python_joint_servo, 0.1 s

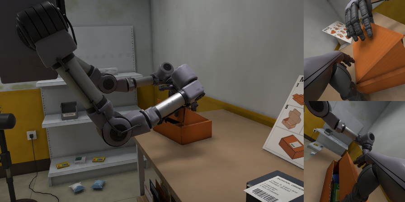R joints 23 -1 88 -129 85 120, 532 -17 136, 13 32 -94, 34 87 35, 96, tips 15 -11 123, 26 106 124, 5 106 126, -16 106 122, -39 101 104. L joints 45 4 49 -137 84 104, 635 93 83, 2 -7 -100, -28 96 -8, 96, tips 15 12 123, 26 -107 124, 5 -106 125, -16 -106 122, -40 -102 103. Torso joints 482. Base. Camera 7 -941 387, 40 89 -21, 91 -42 -5
right.servo_j([0.407, -0.020, 1.543, -2.260, 1.483, 2.092])
right.gripper.move(0.096)
right.move_thumb(0.015, -0.011, 0.123)
right.move_index(0.026, 0.106, 0.124)
right.move_middle(0.005, 0.106, 0.126)
right.move_ring(-0.016, 0.106, 0.122)
right.move_little(-0.039, 0.101, 0.104)
left.servo_j([0.792, 0.064, 0.856, -2.395, 1.469, 1.807])
left.gripper.move(0.096)
left.move_thumb(0.015, 0.012, 0.123)
left.move_index(0.026, -0.107, 0.124)
left.move_middle(0.005, -0.106, 0.125)
left.move_ring(-0.016, -0.106, 0.122)
left.move_little(-0.040, -0.102, 0.103)
torso.move(0.482)
base.move(0.000, 0.000, 0.000)

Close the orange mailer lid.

right.servo_j([0.407, -0.019, 1.537, -2.252, 1.479, 2.082])
right.move_thumb(0.012, -0.008, 0.123)
right.move_index(0.026, 0.106, 0.125)
right.move_ring(-0.016, 0.107, 0.121)
right.move_little(-0.040, 0.102, 0.104)
left.servo_j([0.787, 0.059, 0.858, -2.424, 1.475, 1.808])
left.gripper.move(0.089)
left.move_index(0.025, -0.096, 0.127)
left.move_little(-0.039, -0.102, 0.103)
